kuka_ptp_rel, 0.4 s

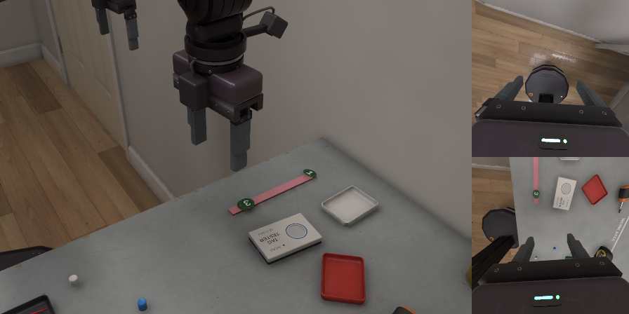R joints 42 121 -70 108 -61 15 86, 229 -586 193, 0 1 -100, -1 -100 -1, 67. L joints 11 -8 -30 96 -3 -109 33, 443 -4 99, 0 0 -100, 0 -100 0, 110. Torso joints 797. Camera -122 -988 575, 55 58 -60, 72 -69 0

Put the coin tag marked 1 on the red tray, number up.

R: PTP_REL {A1 -3.65, A2 -17.47, A3 8.89, A4 -11.80, A5 -6.03, A6 -6.57, A7 4.73}
R: GRIP(32.3)
L: PTP_REL {A1 -0.20, A2 0.11, A3 -0.06, A4 0.28, A5 0.00, A6 0.00, A7 0.03}
